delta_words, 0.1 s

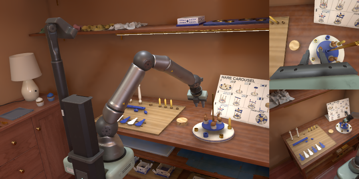R 343 630 1463, 25 85 46, 88 0 -47, 32. Camera 1594, -3 32 95, 100 10 0

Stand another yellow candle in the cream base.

R left 18 down 10 away 49 tipnear 1 tipleft 1
